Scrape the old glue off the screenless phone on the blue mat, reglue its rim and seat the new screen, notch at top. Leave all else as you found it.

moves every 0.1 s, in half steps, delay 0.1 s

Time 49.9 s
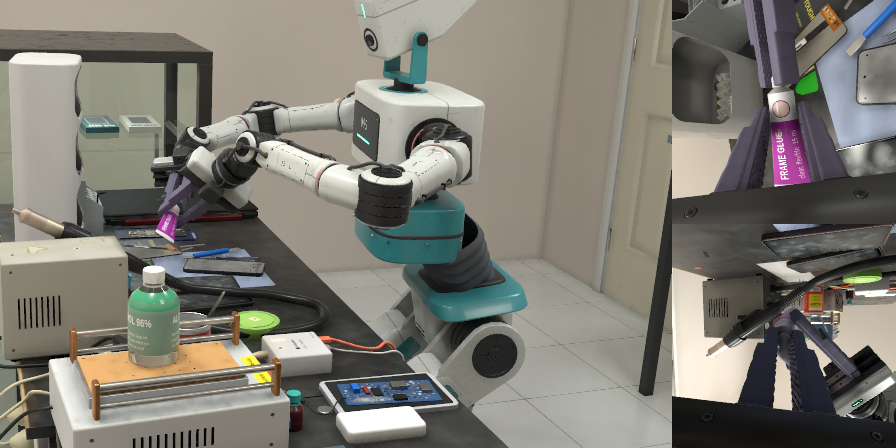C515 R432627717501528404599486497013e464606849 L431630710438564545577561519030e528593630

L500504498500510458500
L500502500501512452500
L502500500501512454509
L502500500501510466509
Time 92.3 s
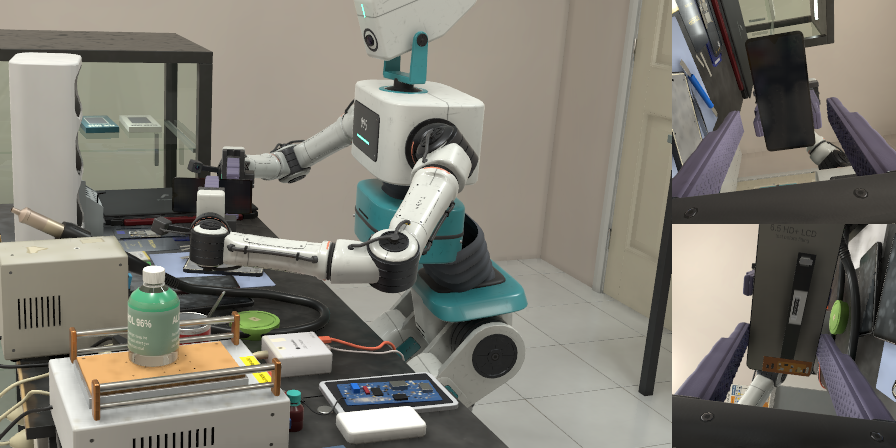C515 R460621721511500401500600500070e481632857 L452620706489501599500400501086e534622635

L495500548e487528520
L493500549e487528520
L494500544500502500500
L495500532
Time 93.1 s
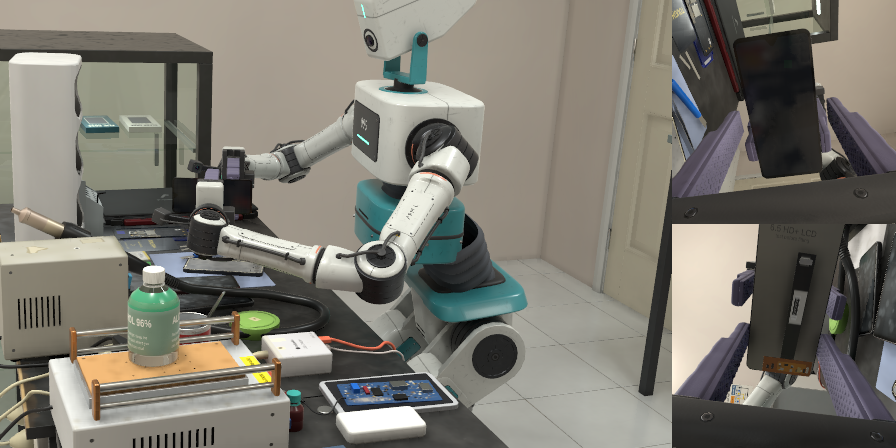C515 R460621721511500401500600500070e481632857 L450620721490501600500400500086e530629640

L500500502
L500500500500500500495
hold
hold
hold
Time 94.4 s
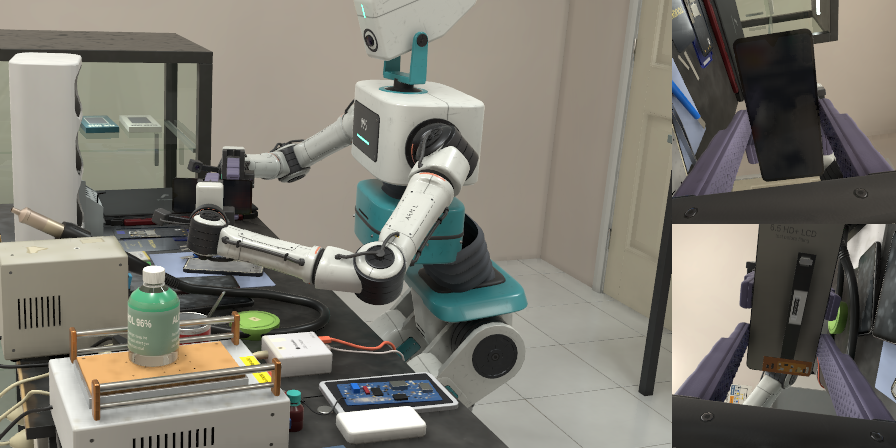C515 R460621721511501401500600501070e481632857 L450621721490500600500400500070e530629640

L500498500500500500495
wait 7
R500500500500500500520
hold
hold
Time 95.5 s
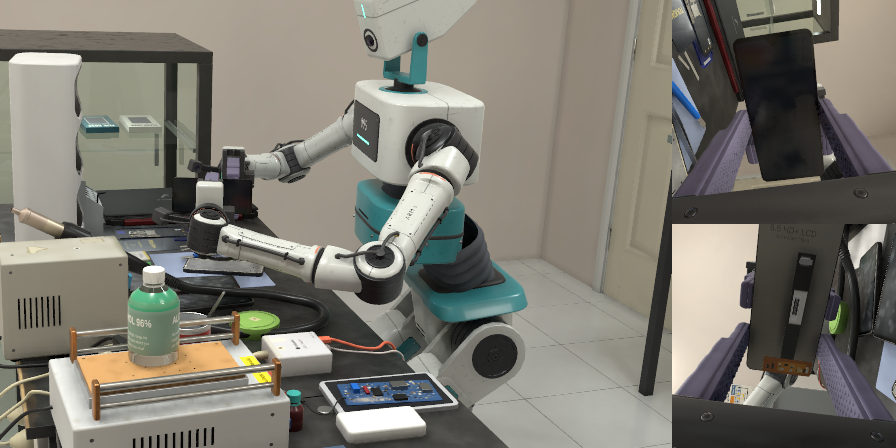C515 R460620721511500401500600500070e481632857 L450620721490500600500400500070e530629640

hold
hold
hold
R499500504
R498500512
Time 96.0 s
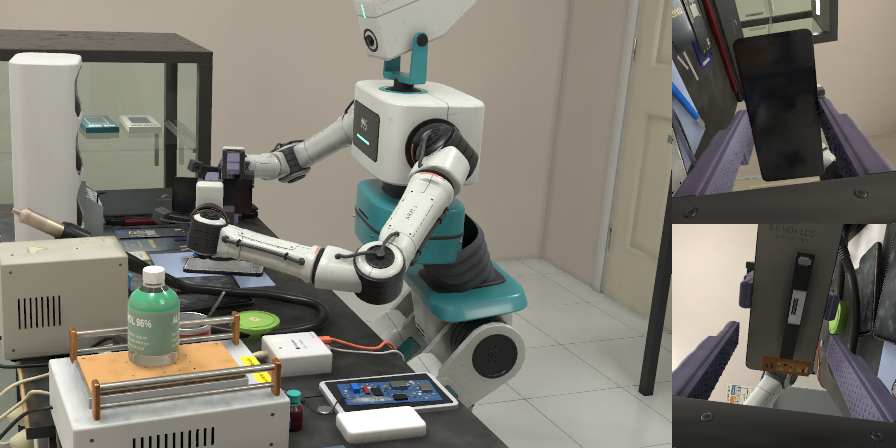C515 R460621721511500401500600500090e482632857 L450620721490500600500400500070e530629640

R498500528
R495500548
R493498564 L502504500494500499500
R493498574e540486548 L502512500484500500500
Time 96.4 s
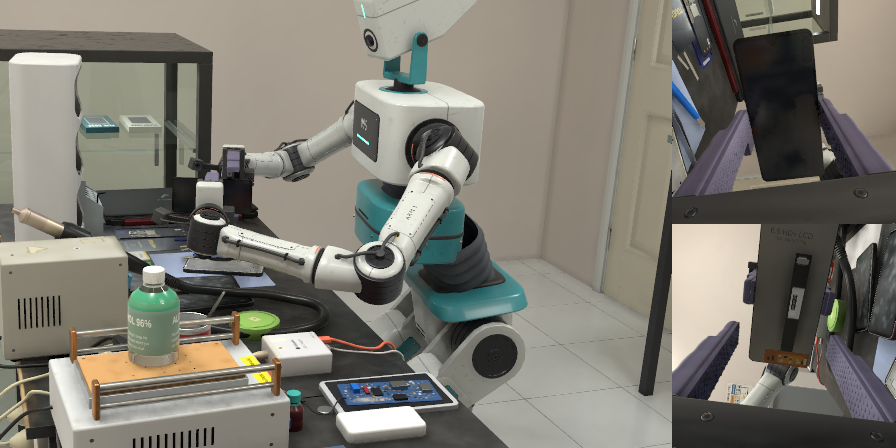C515 R459620730510500401500600500090e487632864 L450621721490501600499400501070e530628640

R493500574e540482548 L504522499468502499500
R492500568e535484539 L508534497448504499500
R492500553e526488528 L511544494434504497500
R495500534e516492516 L510546489428504496500
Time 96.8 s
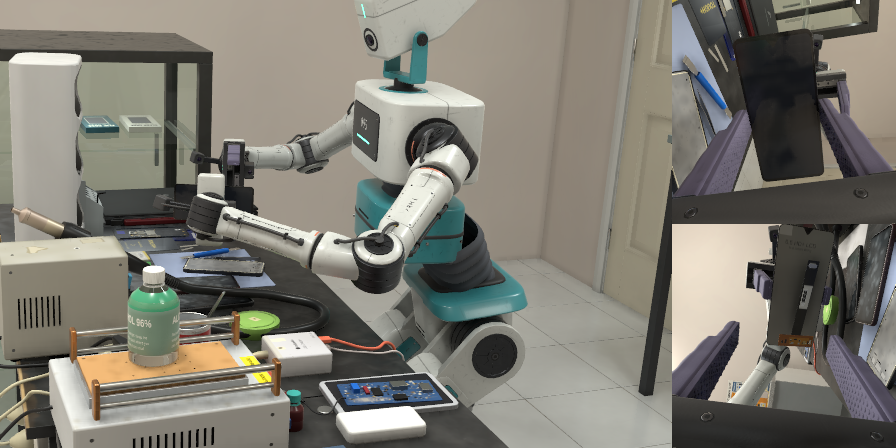C515 R457620745510501401500600501090e495628873 L451627721492531595499405531070e527617636

R497500518 L510544485426504497500
L510542483426504497500
L509540481426504497500
L509538479426504497500
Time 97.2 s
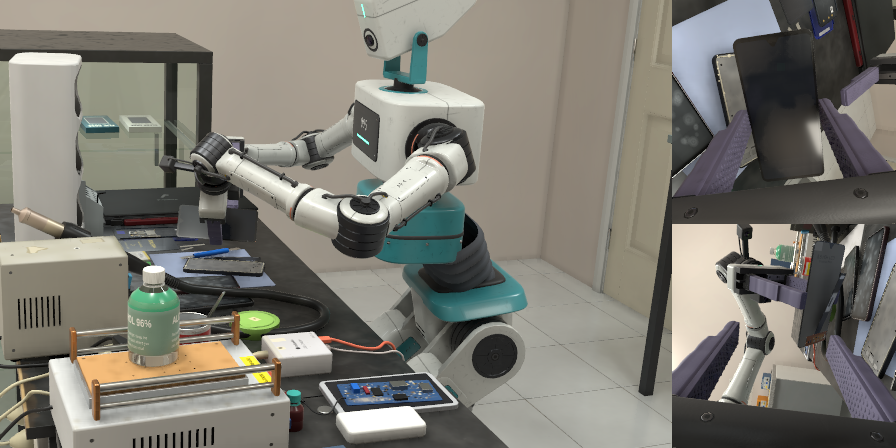C515 R457620749511500401500600500090e496627875 L454637718496577563499436577070e516603638

L509534479428504496500
L509532479430504496500
L507524481442502498500e446454551
L506514487462502499500e467468536
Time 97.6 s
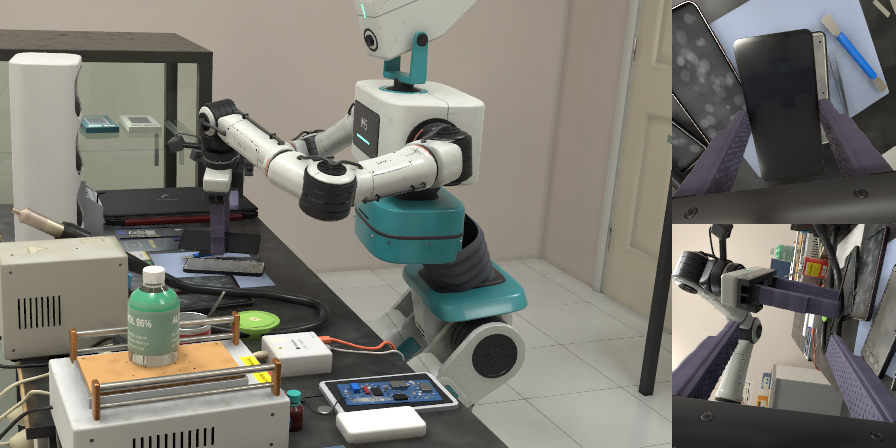C515 R457620749511500401500600500090e496627875 L455643714499598520500480598070e505595646

L503508492480502499500e483486520
L502504498492500499500e492496511
L502502500498500500500e497502504
hold
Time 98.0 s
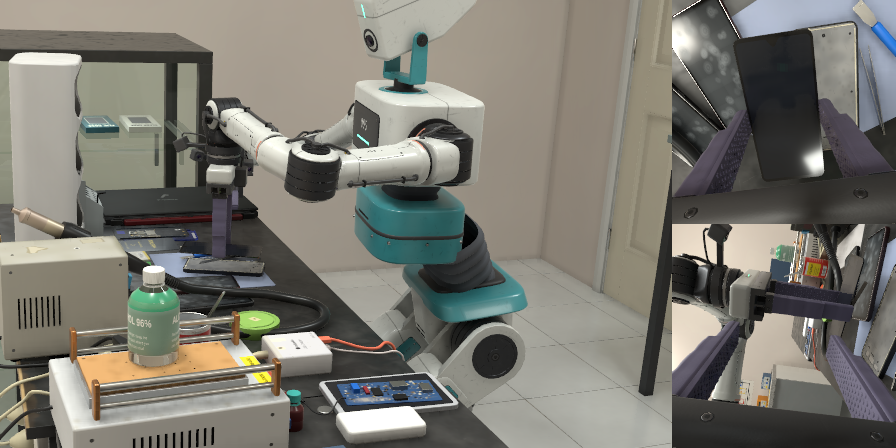C515 R457620749511500401500600500090e496627875 L456646712500600500500500600070e500591652

L500500500
hold
hold
L500502512
L500506526
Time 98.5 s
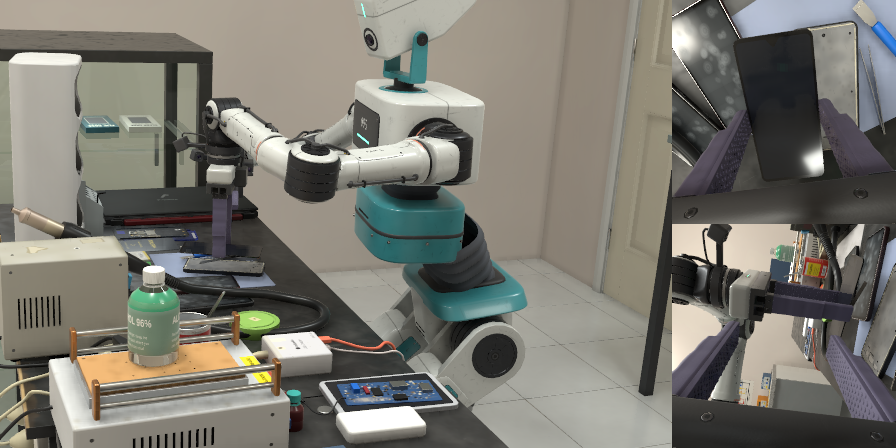C515 R457621749511500401500600500090e496627875 L456646712500600500501500600070e500591653

L502510545
L502514557
L499520548
L499526534500498500500
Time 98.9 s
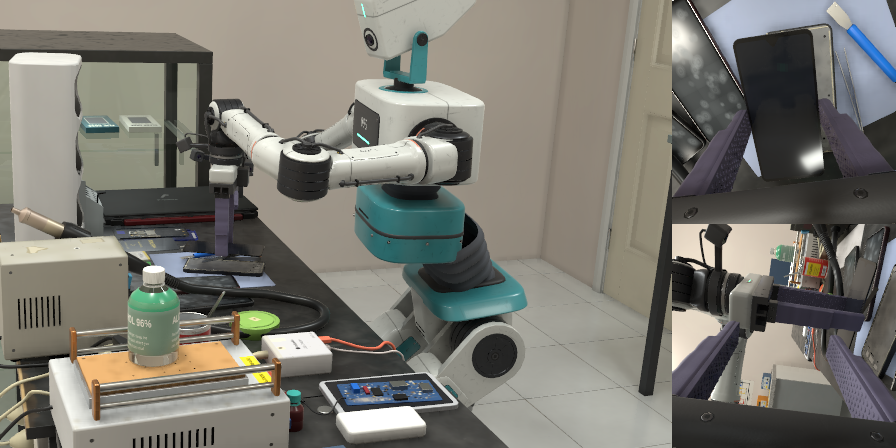C515 R457620749511500401500600500090e496627875 L457648722500600500501500600070e495592660

L499532518
L501534506
L500526500
L500518500
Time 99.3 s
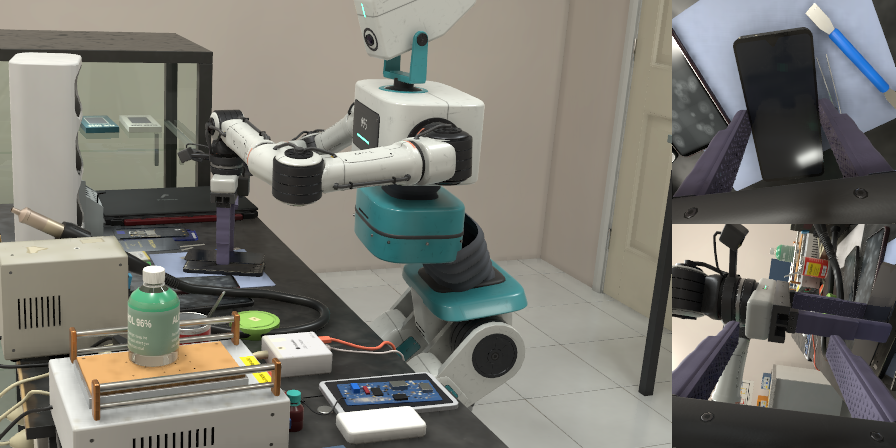C515 R457620749511500401500600500090e496627875 L456655725500600500500500600070e494595661

L500514500
L500510500
hold
hold
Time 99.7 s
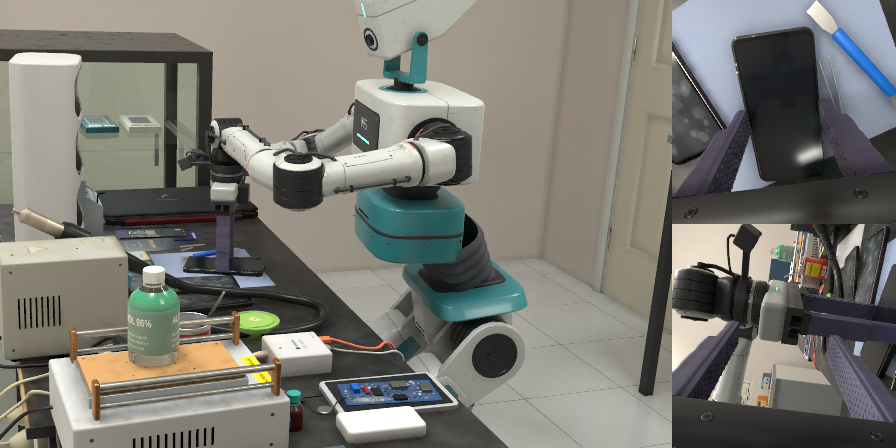C515 R457620749511500401500600500090e496627875 L456658725500600500500500600070e494597661

R500500500 L500502498500500500510
L500502498500500500505
hold
hold
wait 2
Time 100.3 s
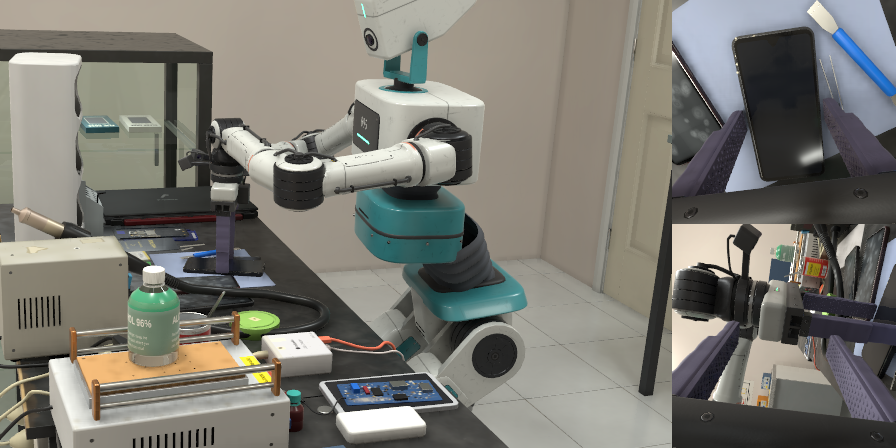C515 R457620749511500401500600500090e496627875 L456658725500600500500500600075e494597661

L500500500
L500496500
L500492500
L500488500
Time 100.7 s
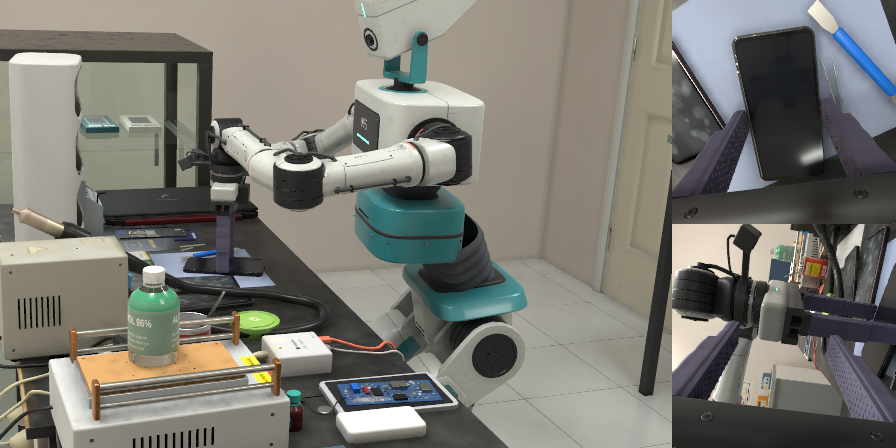C515 R457620749511500401500600500090e496627875 L457657725500600500500500600075e494597661

L500490500
hold
hold
L500500500500500500473
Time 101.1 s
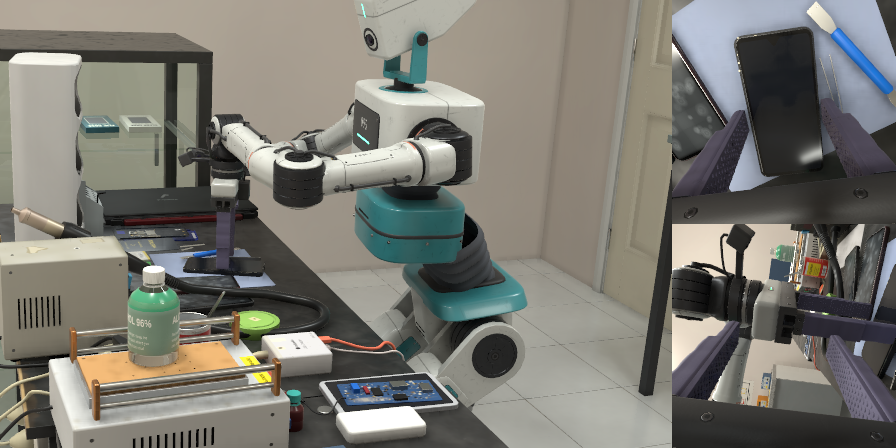C515 R457620749511500401500600500090e496627875 L457656725500600500500500600075e494596661

hold
hold
hold
L500502500
L500504500
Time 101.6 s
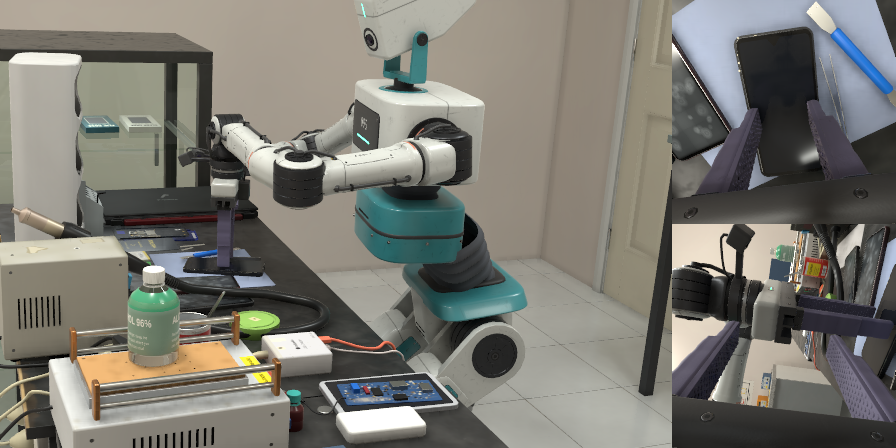C515 R457620749511500401500600500090e496627875 L457656725500600500500500600048e494596661

L500508500
L500510500
L500510500
L498506500
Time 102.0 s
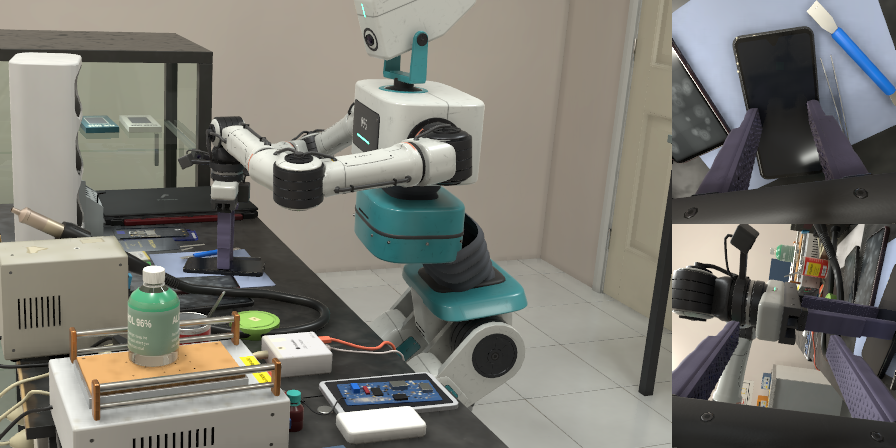C515 R457620749511500401500600500090e496627875 L457657725500600500500500600048e494597661

L496506499
L496506501498500500500
L499504504
L502506502
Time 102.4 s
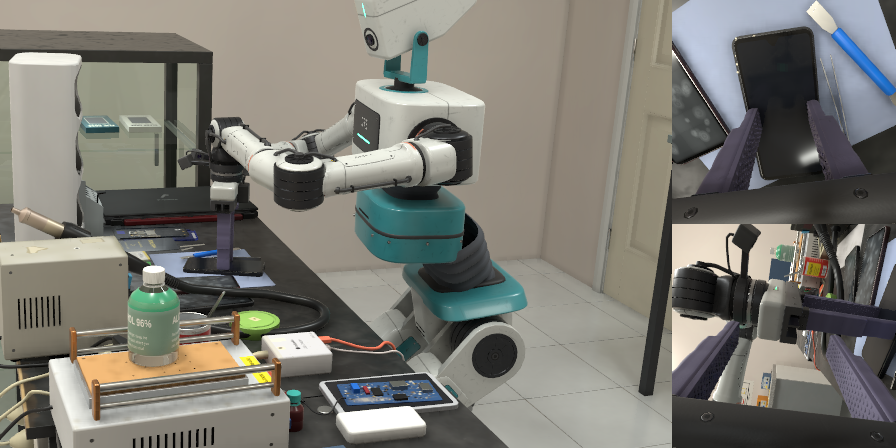C515 R457620749511500401500600500090e496627875 L456657725500600500500500600047e494597661

L504506501
L504506499
L505506497
L503506494
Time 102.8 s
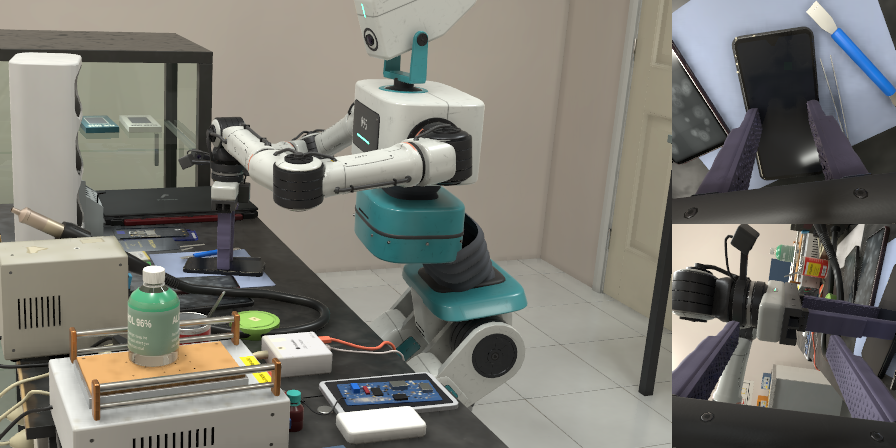C515 R457620749511500401500600500090e496627875 L456657725499600500500500600048e494597661

L499506496
L496504497
L494504501
L495504503
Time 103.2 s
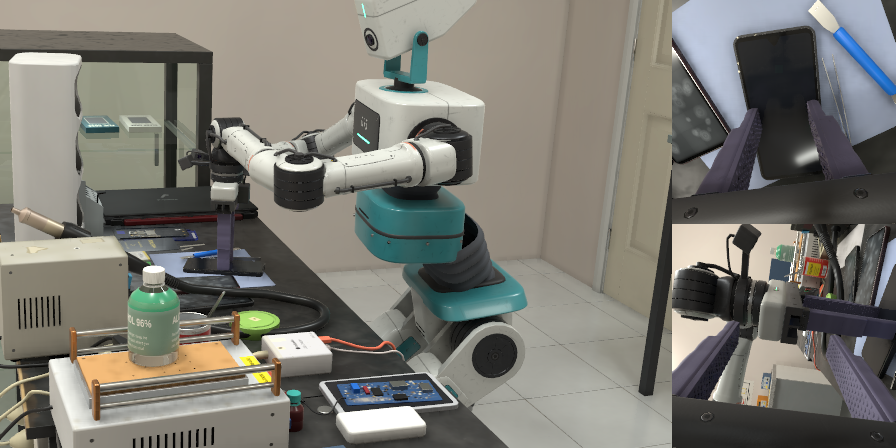C515 R457620749511500401500600500090e496627875 L457657725500600500500500600048e494597661

L499504506
L502504502
L502504500
hold
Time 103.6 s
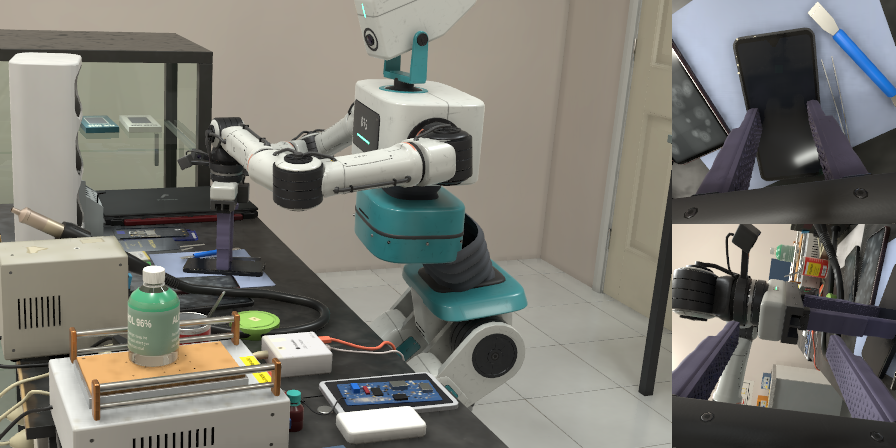C515 R457620749511500401500600500090e496627875 L456657725500600499500501600047e494597661

hold
L502508500
L502514500e500502500
L502518500e500502500
L502522500e503504496
L502524500e500508502
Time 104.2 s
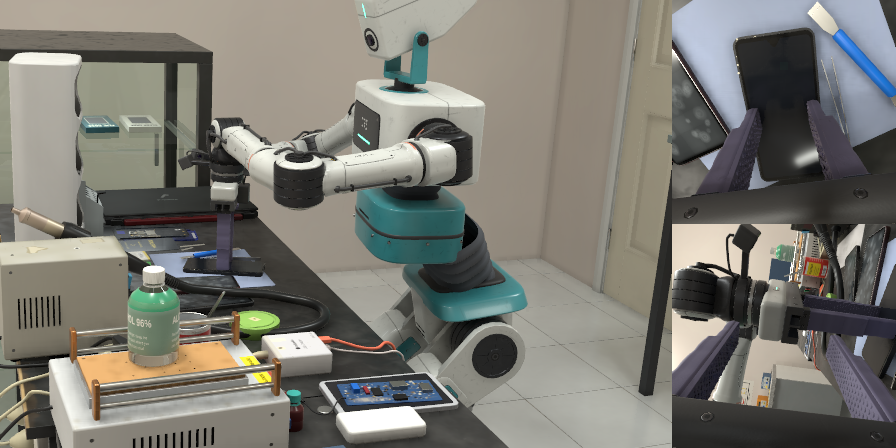C515 R457620749511500401500600500090e496627875 L456657725499600500500500600047e494596661

hold
hold
hold
hold
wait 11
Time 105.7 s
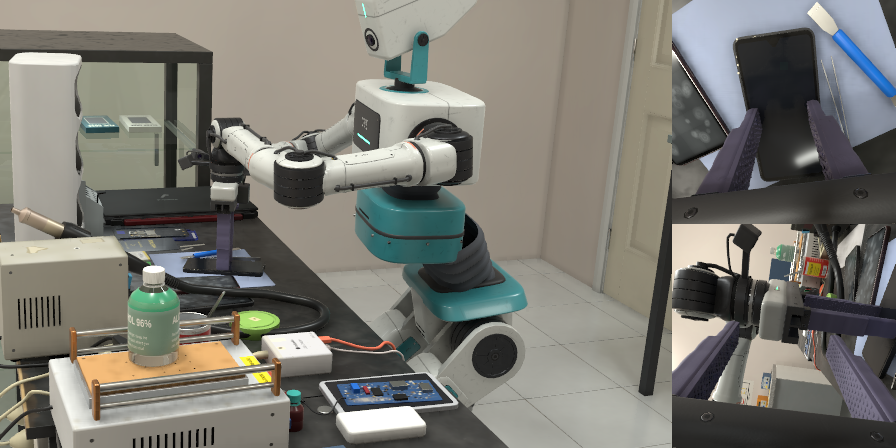C515 R457620749511500401500600500090e496627875 L456657725499600500500500600048e494596661

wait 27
L504514499
L504502499
L504484499
L504464499500500500540
L506450501500500500540
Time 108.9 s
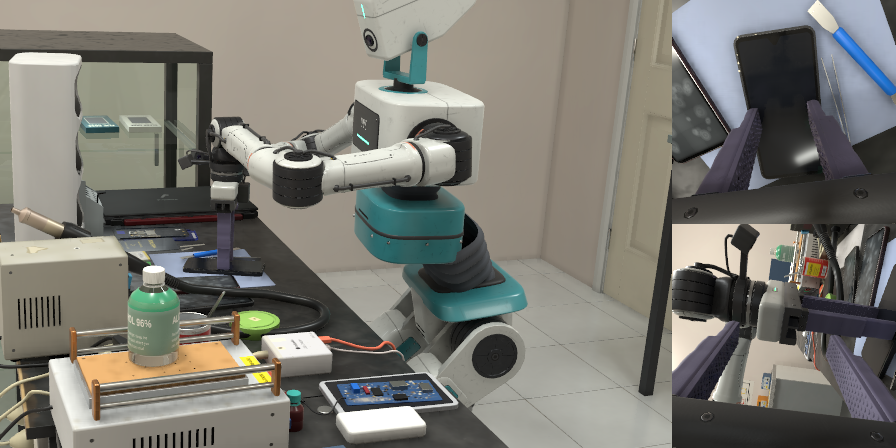C515 R457620749511500401500600500090e496627875 L457655725500600499500501600048e494594661

L512448500500500500540
L522438501500500500540
L532428501500500500533e505448495
L535430499e509438491
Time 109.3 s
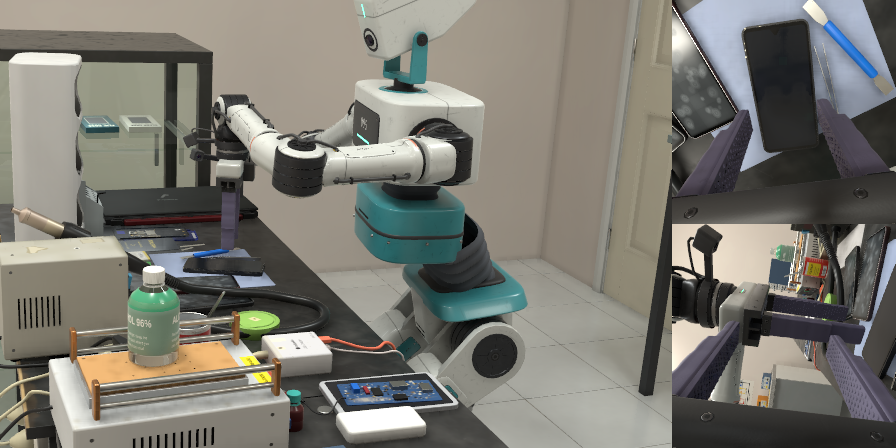C515 R457620749511500401500600500090e496627875 L460642725500600500500500600087e495586660

L530440500e511440494
L520458501e511450495
L512474500e508466497
L506490499
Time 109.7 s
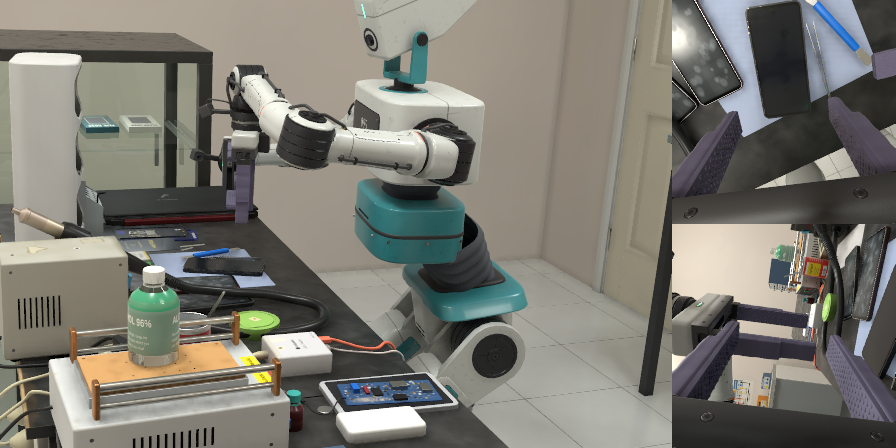C515 R457620749511500401500600500090e496627875 L466630725499600500500500600089e497576658

L502498500
hold
hold
hold
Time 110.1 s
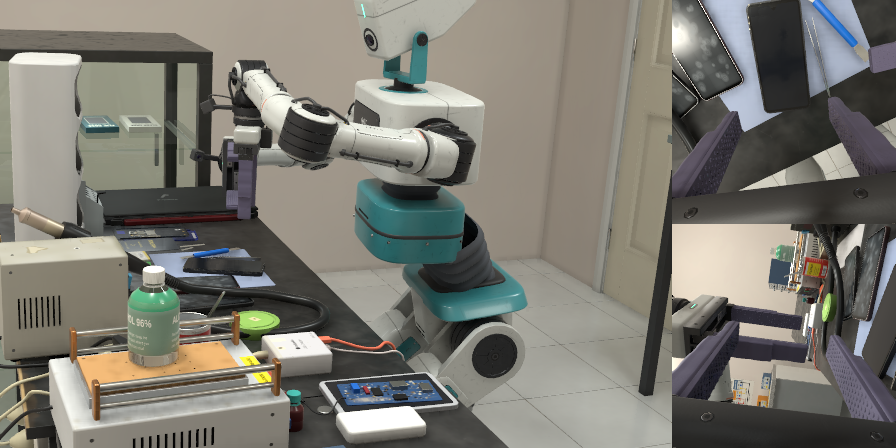C515 R457620749511500401500600500090e496627875 L467629725500600500500500600089e497575658

hold
hold
hold
hold
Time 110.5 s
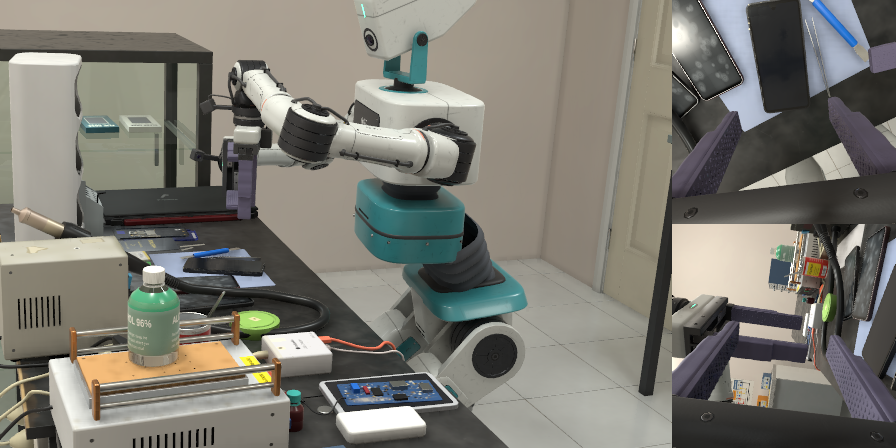C515 R457620749511500401500600500090e496627875 L467629725500600500500500600089e497575658

hold
hold
hold
hold
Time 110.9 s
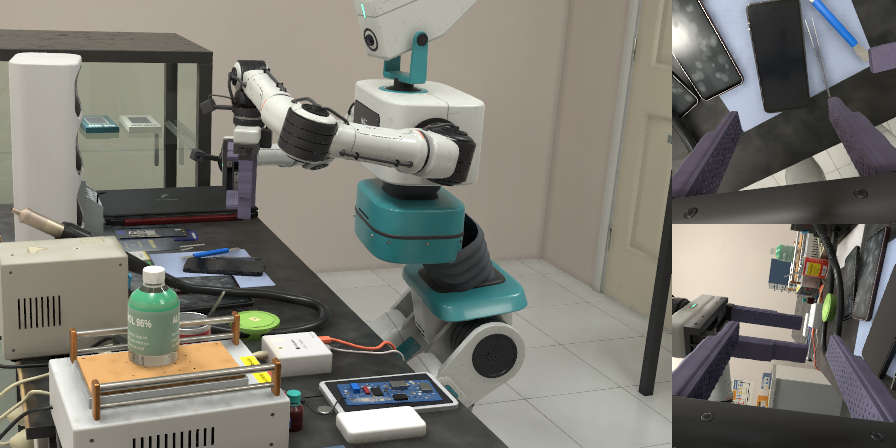C515 R457620749511500401500600500090e496627875 L467629725500600500500500600089e497575658

done
